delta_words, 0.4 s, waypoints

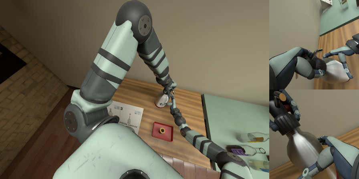R 239 650 332, -75 17 64, 65 0 76, 81, tips 13 -28 92, 18 106 93, 3 107 94, -10 107 91. L 236 536 329, 0 100 0, -89 0 -45, 42, tips 13 -10 105, 18 -63 105, 2 -67 105, -10 -63 102. Base. Head 40 58. Camera 774, 0 85 53, 100 0 0

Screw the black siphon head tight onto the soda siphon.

R right 0t500513508i500484510m500484510r500484510 L right 0 tipaway 0 open 2t500501500i501499500m500499500r500499499 E499500
